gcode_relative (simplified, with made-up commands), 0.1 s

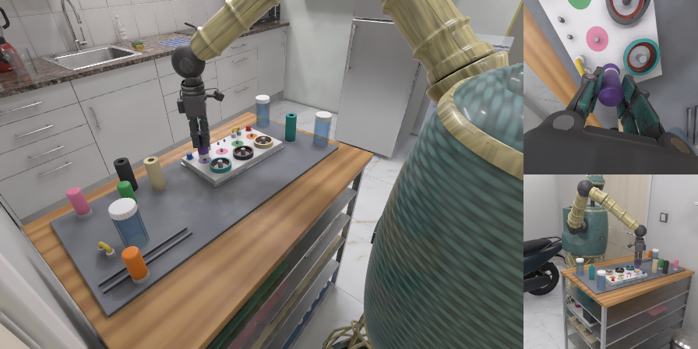R 769 -116 118, 0 0 -100, -69 73 0, 31. Base. Camera 168 403 546, 47 -65 -60, -82 -57 -2

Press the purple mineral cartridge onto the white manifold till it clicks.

G91 G1 X0.2 Y-0.6 Z-1.1 A0.0 B0.0 C0.0 S23.2
